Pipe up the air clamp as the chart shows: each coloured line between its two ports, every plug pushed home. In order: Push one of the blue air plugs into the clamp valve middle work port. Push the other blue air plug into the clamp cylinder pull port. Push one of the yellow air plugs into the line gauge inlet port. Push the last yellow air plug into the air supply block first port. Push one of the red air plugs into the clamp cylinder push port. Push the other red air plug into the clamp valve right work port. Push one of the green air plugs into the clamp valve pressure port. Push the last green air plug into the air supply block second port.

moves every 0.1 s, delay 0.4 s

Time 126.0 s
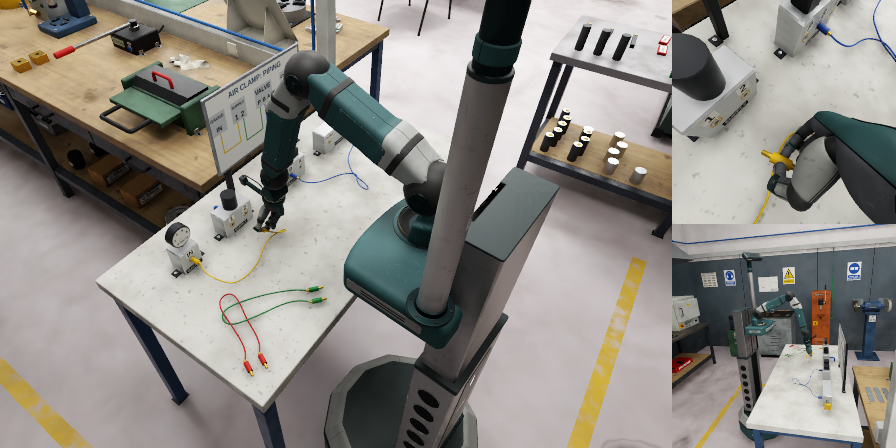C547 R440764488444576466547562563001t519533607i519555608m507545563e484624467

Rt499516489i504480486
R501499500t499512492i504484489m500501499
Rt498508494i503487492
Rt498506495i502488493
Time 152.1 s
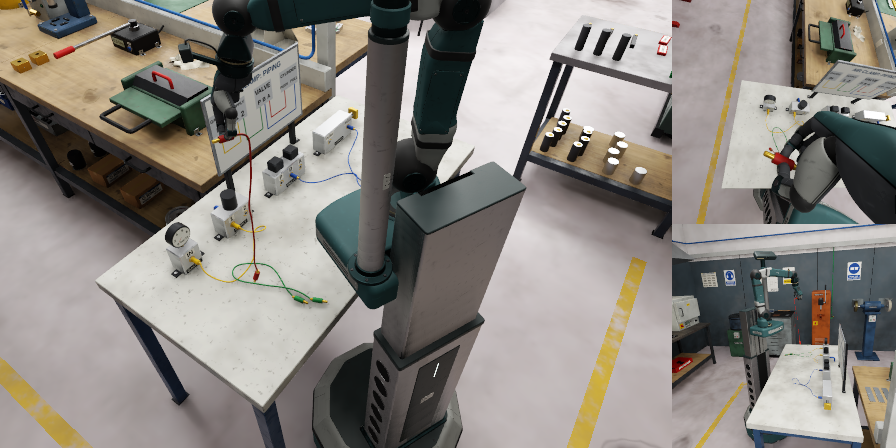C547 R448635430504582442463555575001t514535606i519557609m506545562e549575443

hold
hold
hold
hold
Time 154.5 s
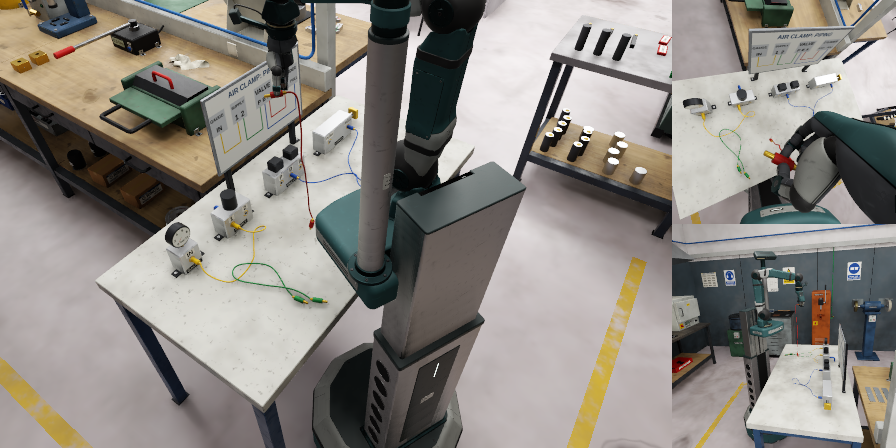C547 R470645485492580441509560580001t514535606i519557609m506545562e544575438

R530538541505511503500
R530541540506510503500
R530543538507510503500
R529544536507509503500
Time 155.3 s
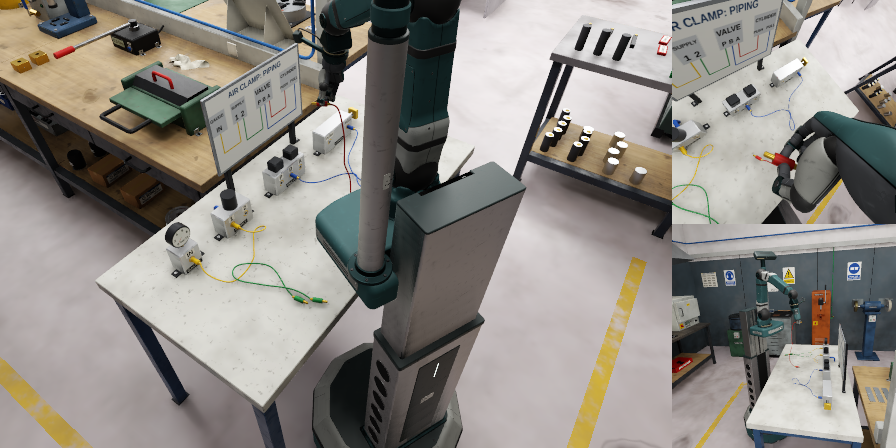C547 R493676520468584457533553578001t514535606i519556608m506545562e536575449

R523548536506507501500
R521548537505507501500
R519548537505507501500
R518548537504507501500
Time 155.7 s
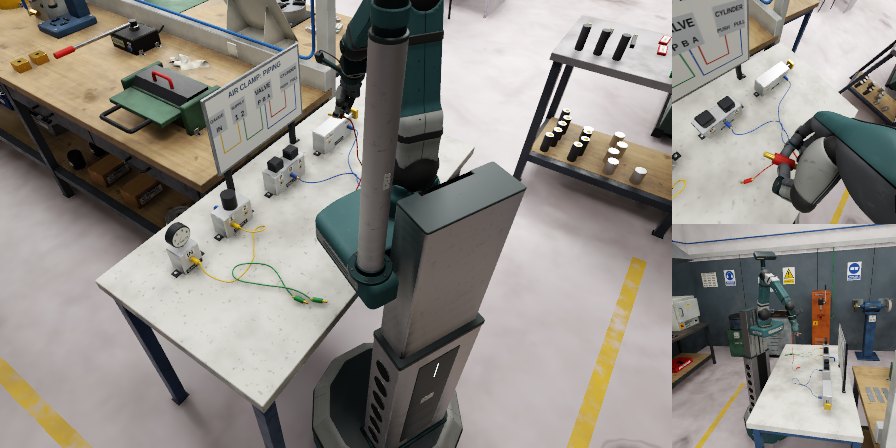C547 R502695535462587469540546579001t514535606i519556608m506545562e532578466

R516548538503508501500
R513549539502508501500
R511549539501508501500
R509548539500508501500
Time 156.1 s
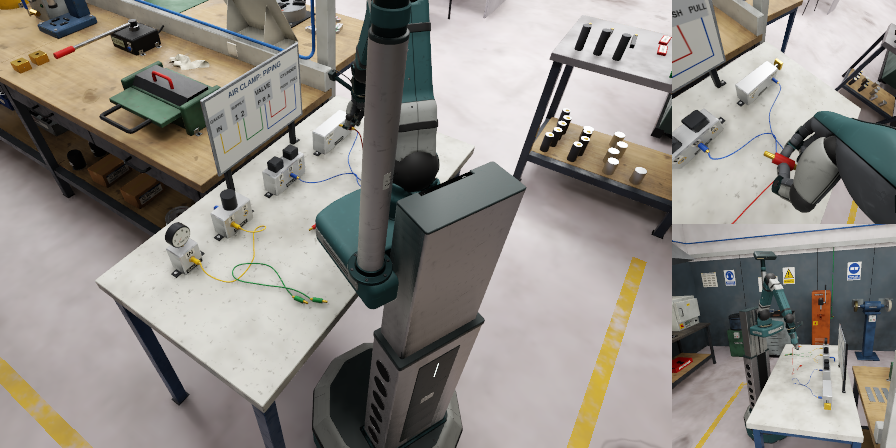C547 R510715550458588478547542578001t514535606i518556608m506545562e531588489

R507548539501507502500
R504549540501506501500
R500548540501505501500
R495546539502504501500
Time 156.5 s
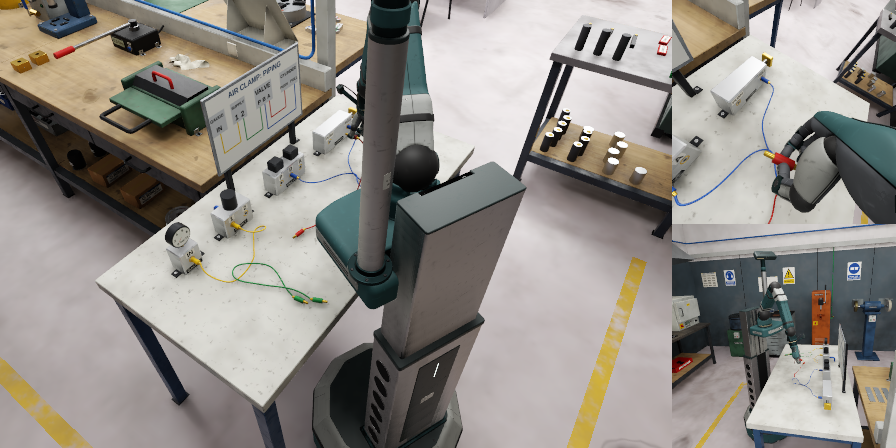C547 R514736567454587483554543572001t514535606i518556608m506545562e531606508

R491543536503502501500
R488534529504500501500
R488525521
R493513511503500501500
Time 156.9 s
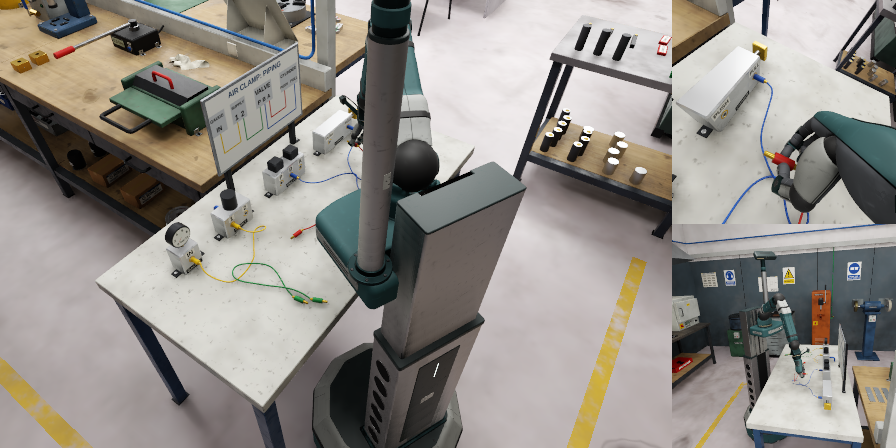C547 R514756584451586487559544568001t514535606i518556608m506545562e530628521

R498504504502500500500
R500500500
hold
hold
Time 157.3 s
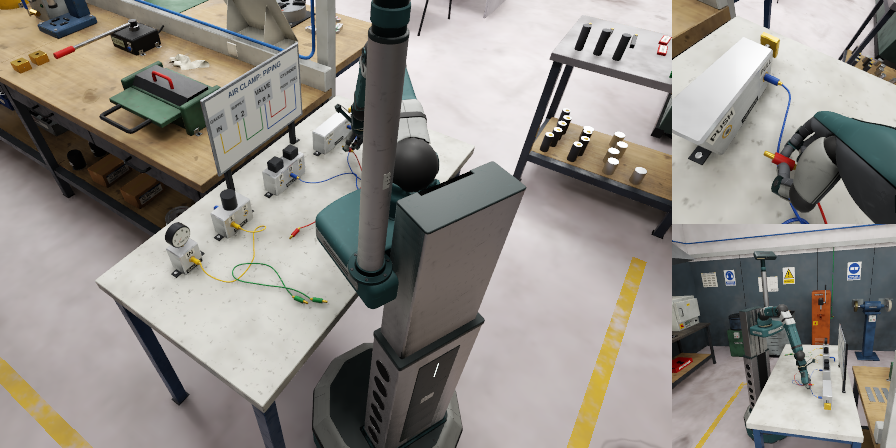C547 R509769595450586489559542569001t514535606i518556608m506545562e528642525

hold
hold
hold
hold
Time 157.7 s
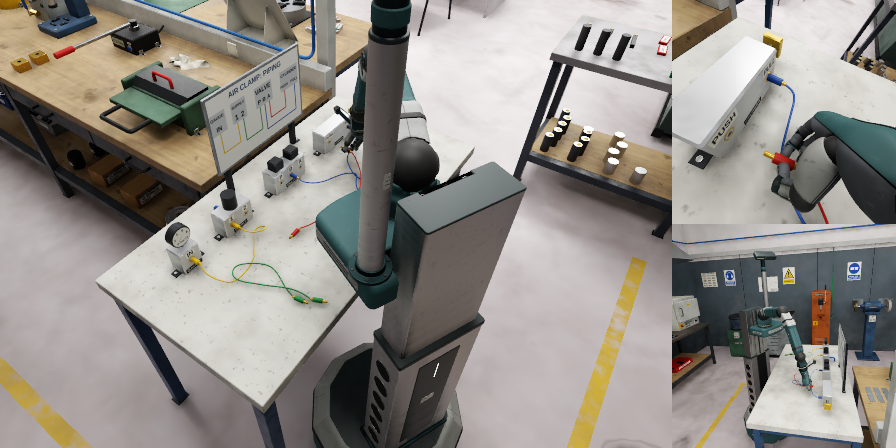C547 R509769595450586491559542570001t514535606i518556608m506545562e528642525

hold
hold
R491499508500500501500
R482499516499500501500
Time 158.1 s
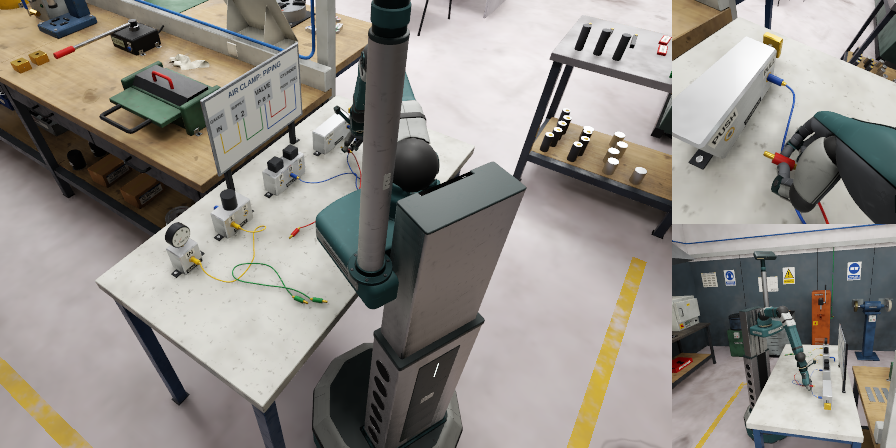C547 R509769595450586491559542570001t514535606i518556608m506545562e528642525

R479499517499500501500
R483500513499501501500
R488499509
R491499506
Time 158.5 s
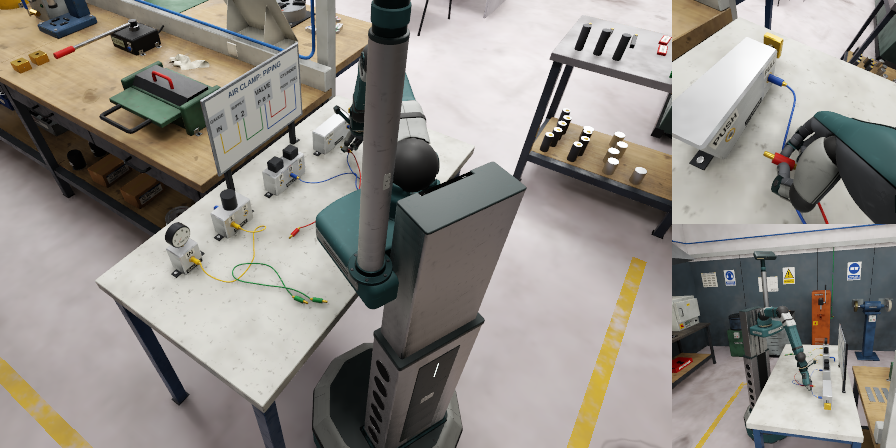C547 R506769597449586491558542570001t514535606i518556608m506545562e526645525

R492500506499501501500
R493500505498502501500
R495500503
hold
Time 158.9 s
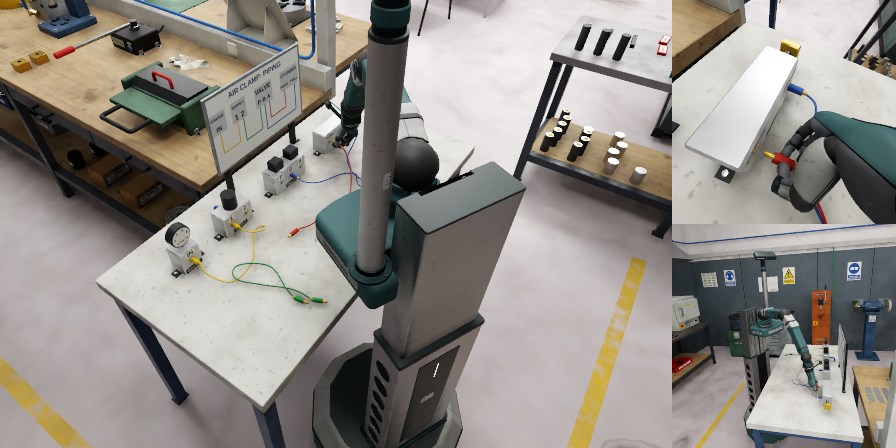C547 R500768603448585490558544569001t515535606i518556608m506545562e523649525

R497499503
hold
hold
R501498500501498500500
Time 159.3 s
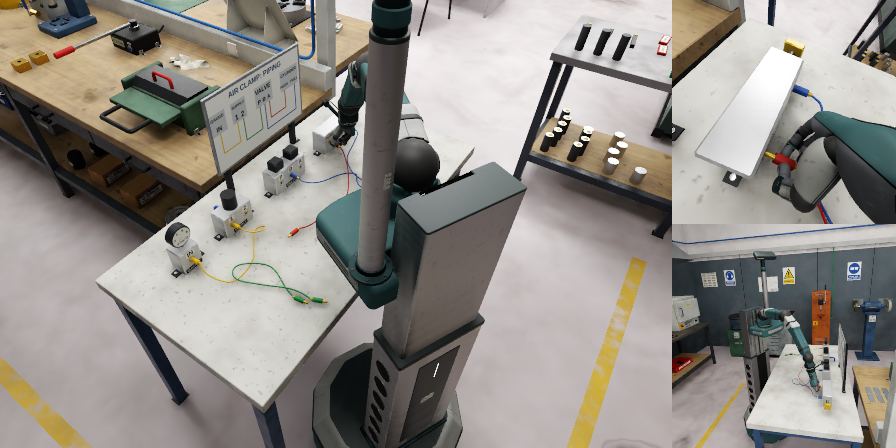C547 R498769603447584489559546566001t514535606i518557608m506545562e523651526

R504498498502498499500
R504497498502498499500
R502497500
R498498503499501500500
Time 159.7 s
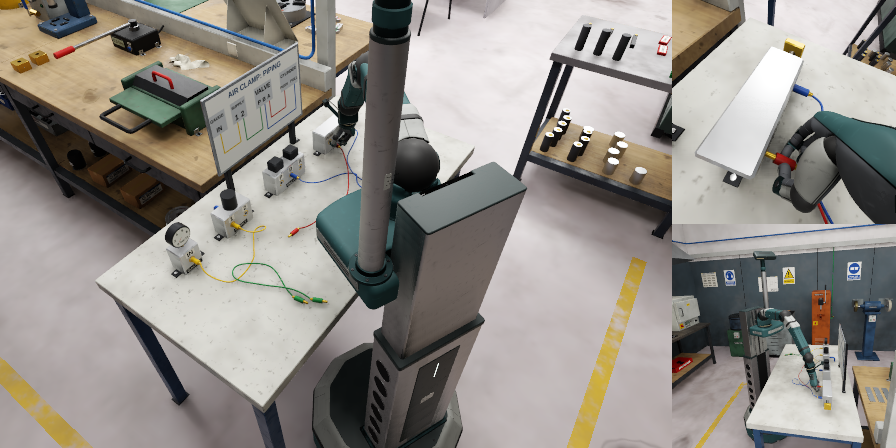C547 R498769603447584489559545566001t513535606i518557608m506545562e523650526

R494499504497502500500
hold
R496499503
R497499503500500500500
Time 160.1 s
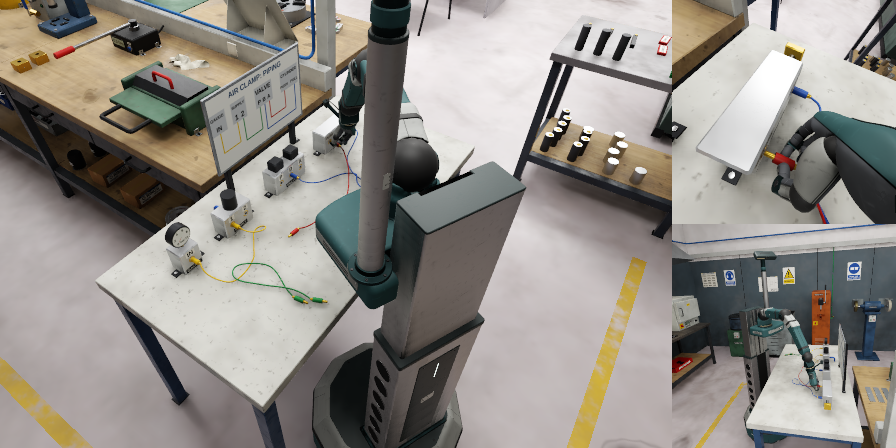C547 R499768603448585490558544569001t514535606i518556608m506545562e523649525

R497499503
hold
hold
hold
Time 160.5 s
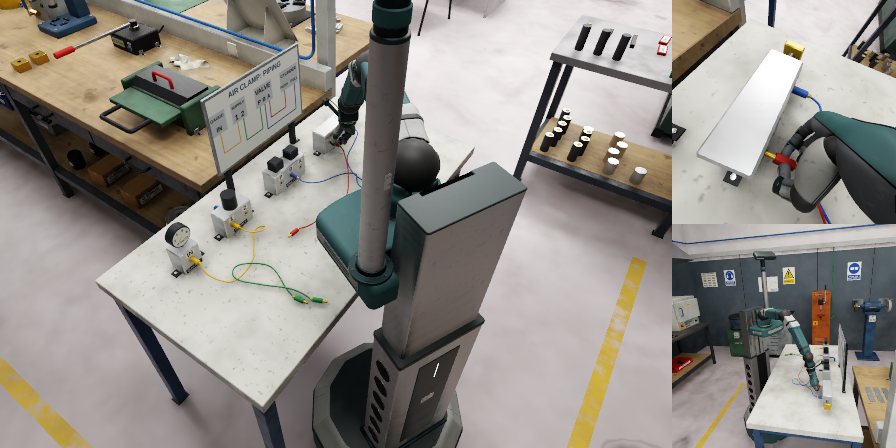C547 R498768603448584488559546566001t513535606i518556608m506545562e523650525

hold
hold
hold
hold
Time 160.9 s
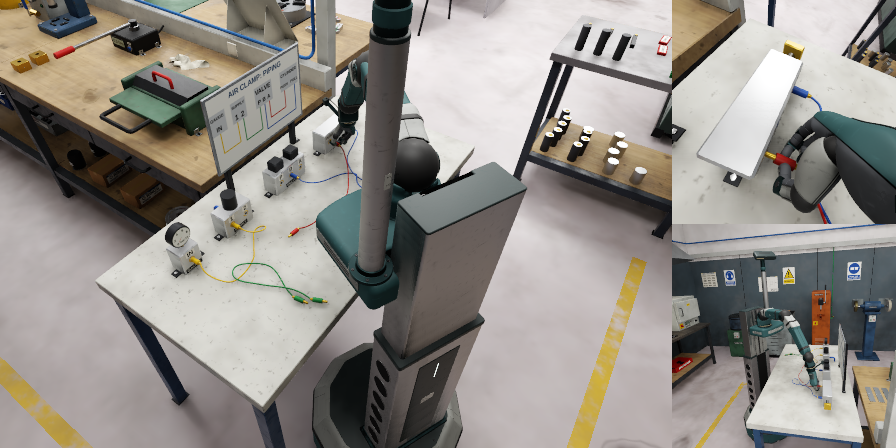C547 R498768603448584488559546566000t513535606i519556608m506545562e523650525

R500499500502499500500t507518489i505480485
R503499498503498499500
R503501498502498499500
R501502499
R497501502499501500500
R494500504497502500500
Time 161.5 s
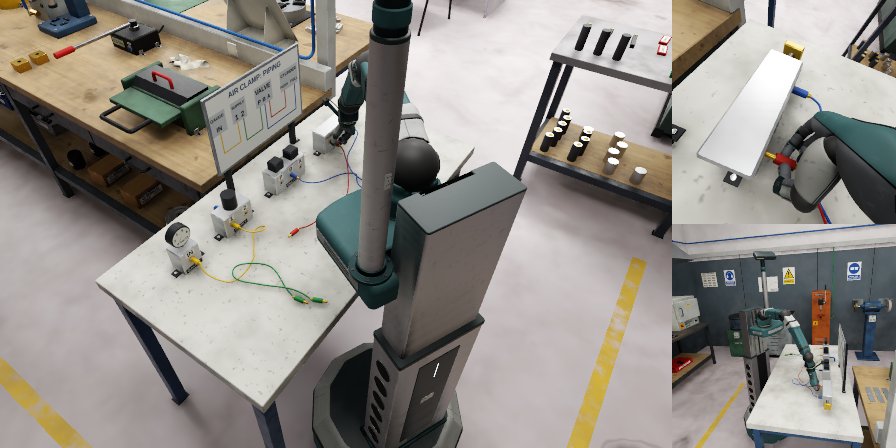C547 R498768603448585490559545567001t514535606i519556608m506545562e523648525

hold
R496499503
hold
hold
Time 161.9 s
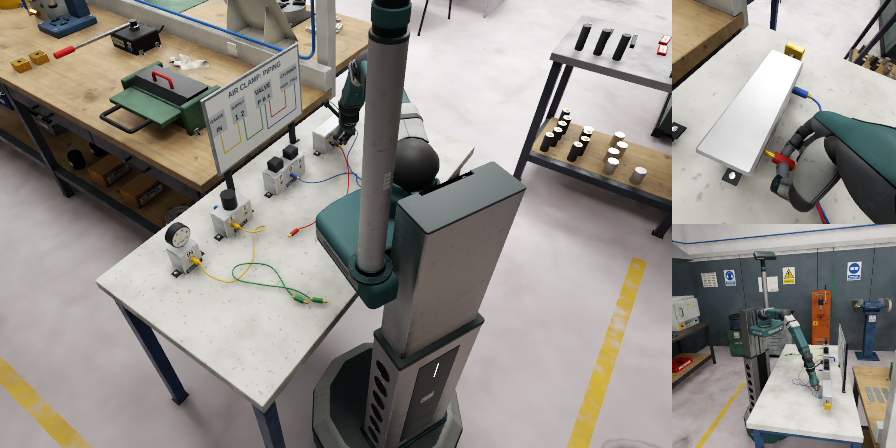C547 R498768603448585489559545567001t515535606i519556608m506545562e523650526

R498500503502499500500
R500501502503498500500
R502500500502498499500
R505500497
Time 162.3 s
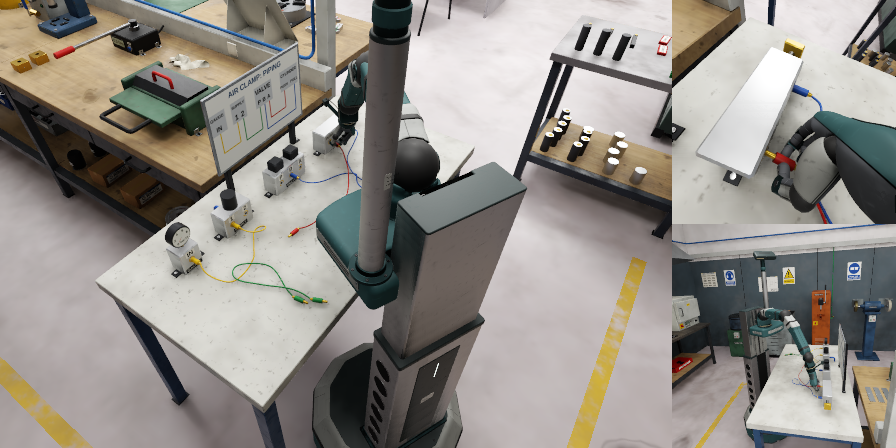C547 R498768603448584488559546566001t514535606i519556608m506545562e523650526

R510500493
R514500491501500499500
R516500490
R514500490
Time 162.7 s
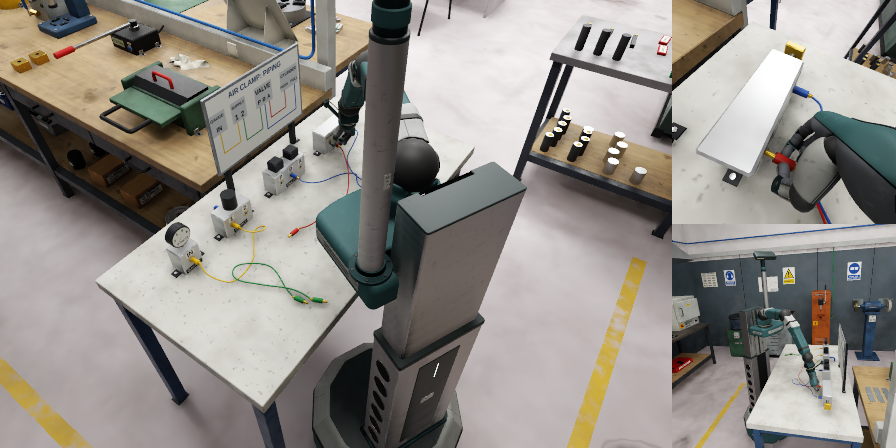C547 R499768603448585490558544569001t515535606i519556608m506545562e523649525

R508500493
hold
R501500500500500500500
hold
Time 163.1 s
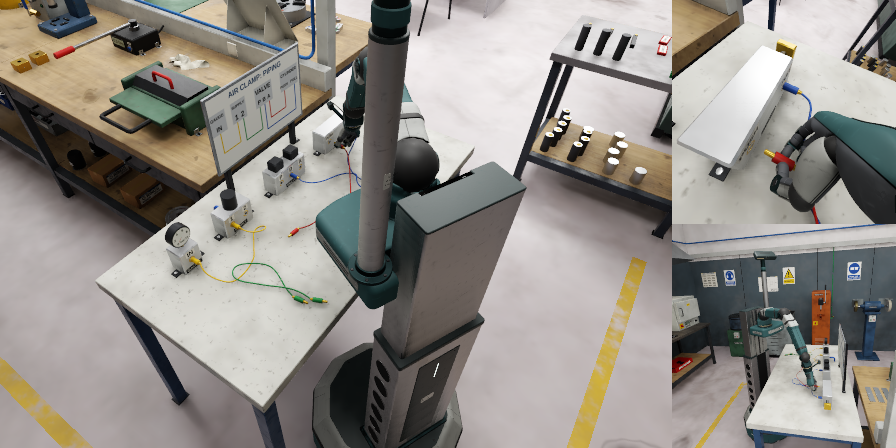C547 R504769599449586491558542569001t516535606i519556608m506545562e526645525

Rt503519488i504481486
R498500501500499500500
R490500507498496499500
R483499513495493498500
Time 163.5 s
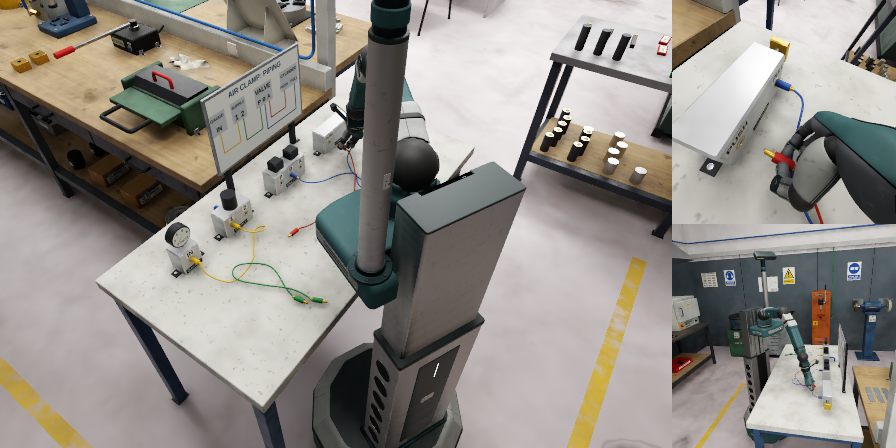C547 R506769598449586491559542569001t516535606i519556608m506545562e526644525

R484499512
R489500508498498500500
R492500505498501500500
R493499505498502501500
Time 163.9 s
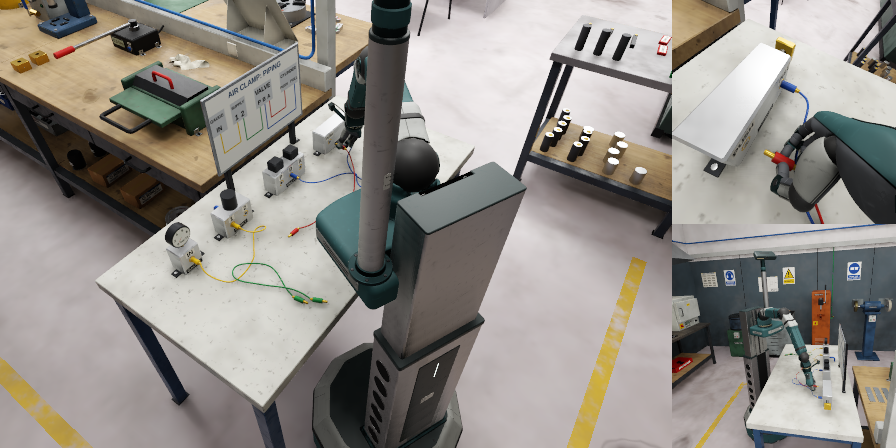C547 R502769601451586485556544571001t515535606i519556608m506545562e525648526

R495500503
hold
hold
hold
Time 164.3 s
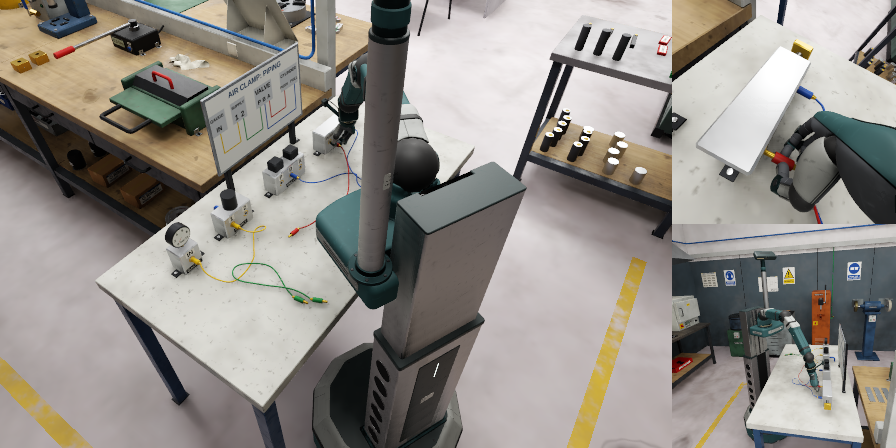C547 R499769603451586482556546569001t515535606i519556608m506545562e523652526

R501499500502498500500
R504499498503497499500
R504498498
R503497500500500500500
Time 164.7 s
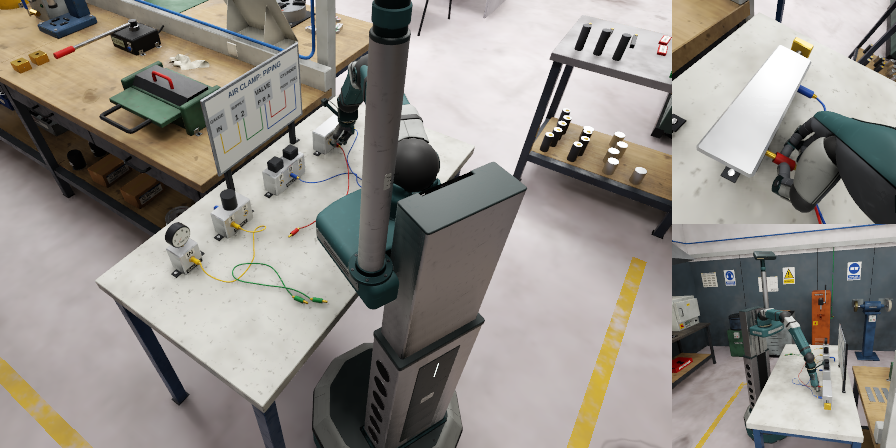C547 R498769603451585482556546569001t514535606i519556608m506545562e523652526

R499497503499501500500
R495498504497502500500
R495500503
R496499503
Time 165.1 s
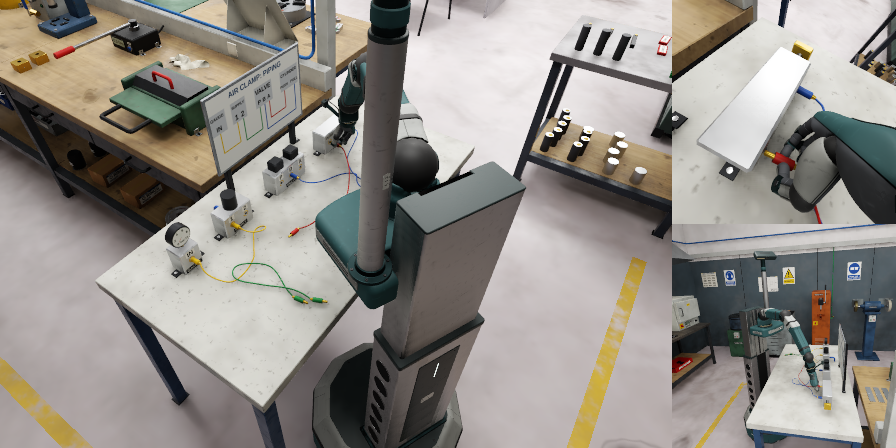C547 R499768603452586483554544571001t515535606i519556608m506545562e523650526

hold
hold
R501500500502499500500
R504500498503498500500
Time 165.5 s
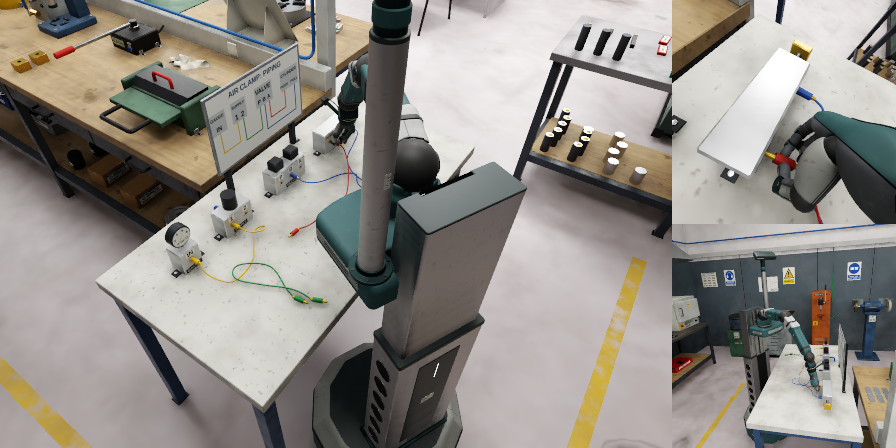C547 R499768604451585482556547569000t513535606i519556608m506545562e523652526

R504501498502498499500
R502502500
R498501502499501500500t506519488
R494500504497502500500
R495500503
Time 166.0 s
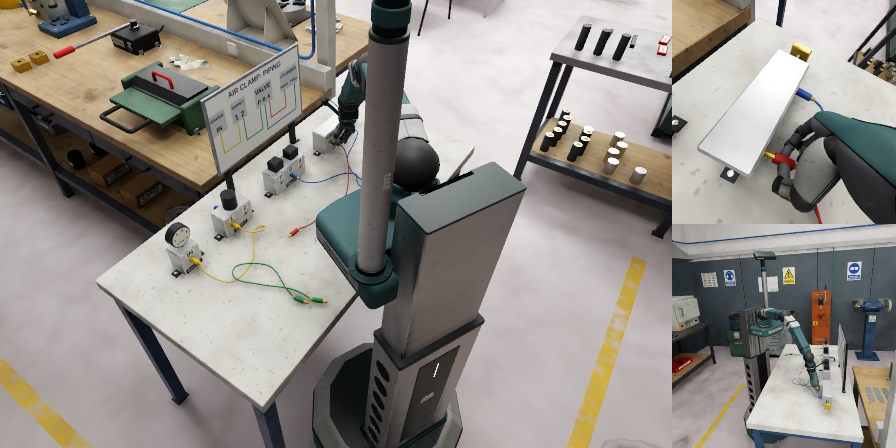C547 R499768603452586483555544571001t514535606i519556608m506545562e523650526

hold
hold
R498500501502499500500
R499500500503498500500
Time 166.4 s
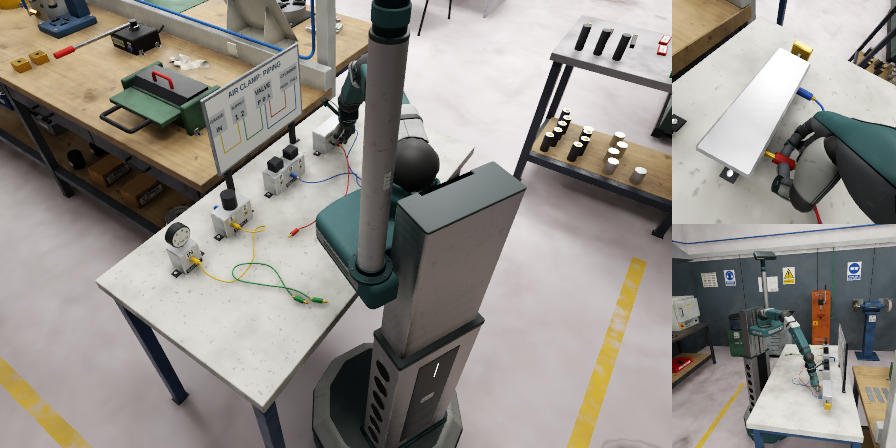C547 R499768604452586482556546569001t514535606i519556608m506545562e523653526

R501501498
R505501496
R510500493500499499500
R514499491
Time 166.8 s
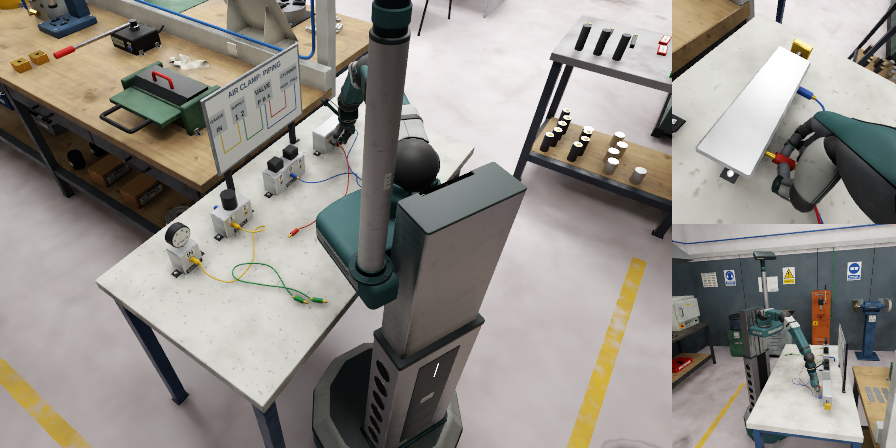C547 R499768603451586483555545570001t515535606i519556608m506545562e523651526

R515500489501500499500
R513501490
R508500494
hold
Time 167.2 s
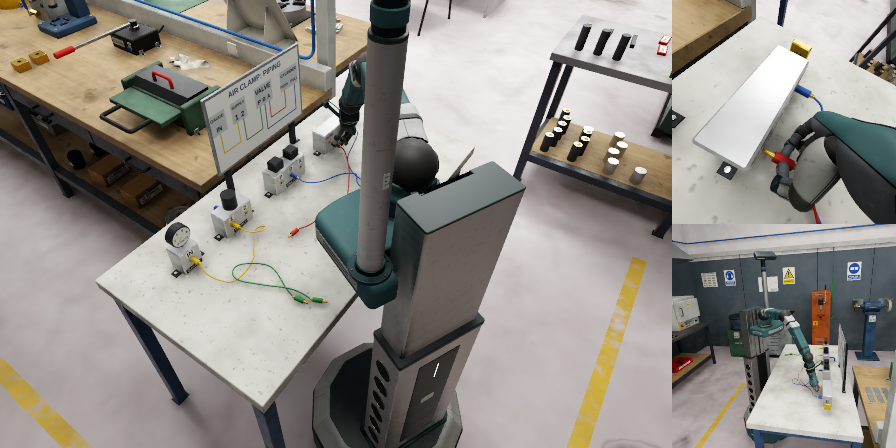C547 R501768601452586483554544571001t516535606i519556608m506545562e525648526

hold
hold
R491500507496500500500
R483500513493501500500
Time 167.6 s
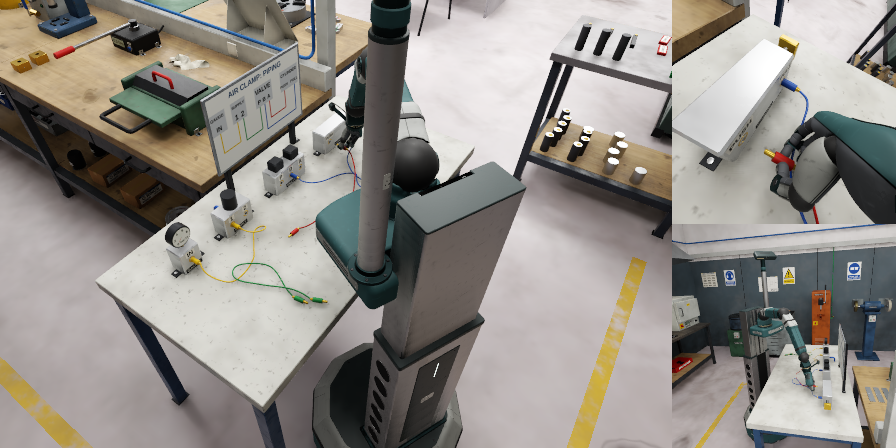C547 R506769598453587484555543572001t516535606i519556608m506545562e526645525

R483500512495501500500
R488500508
R492499505499501500500
R493499505498502500500
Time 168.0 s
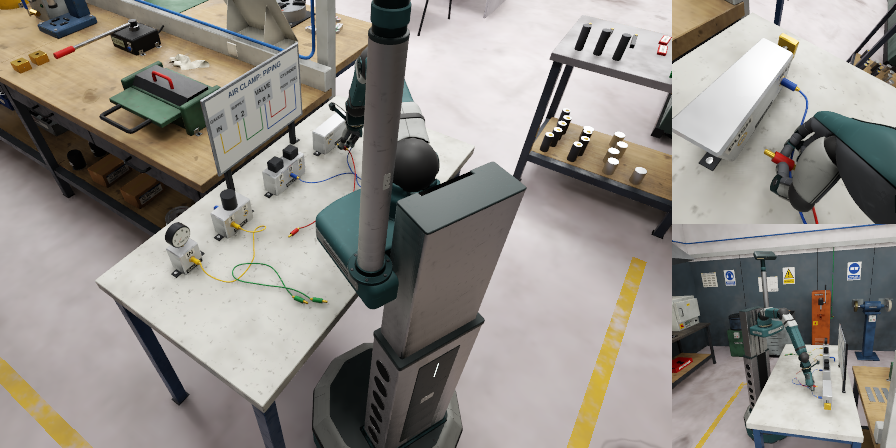C547 R504769600453586481555546570001t516535606i519556608m506545562e525650526

hold
hold
hold
R499499501500500500500
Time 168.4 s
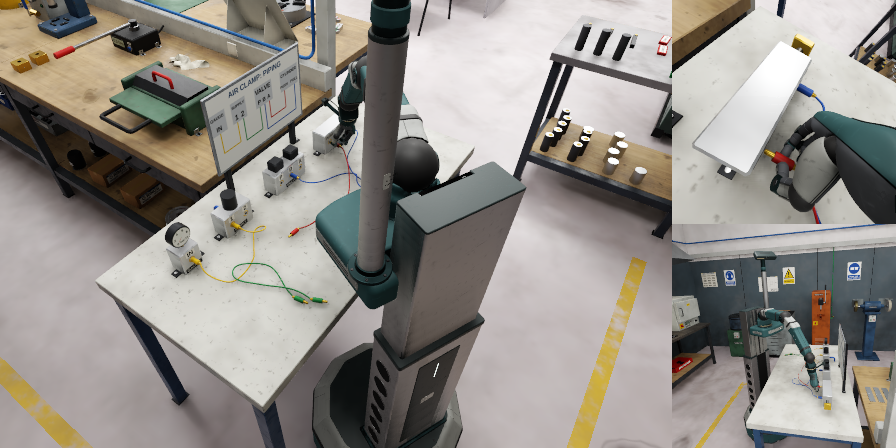C547 R499768603452585478556549567001t516535606i519556608m506545562e523655526

hold
hold
R497499503497503500500
R495499505494506500500
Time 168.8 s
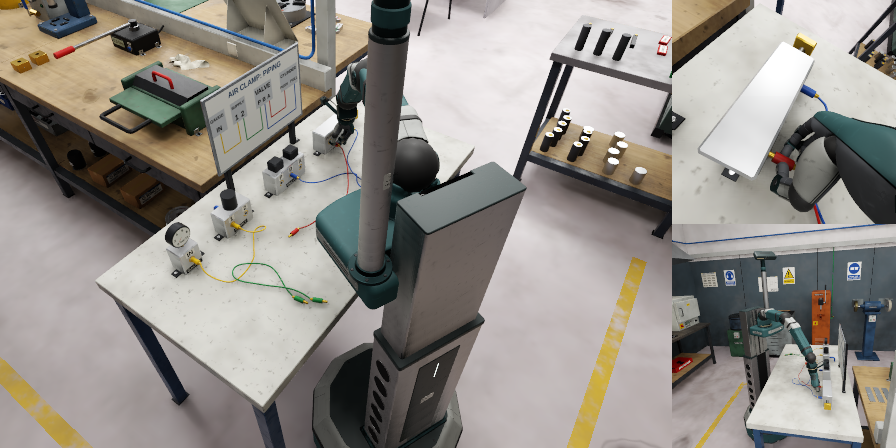C547 R498769603452585477556550566001t516535606i519556608m506545562e523655526

R493499506493507500500
R493500506494506500500
R493499506495505500500
R493499506496504500500
R493499505498502500500
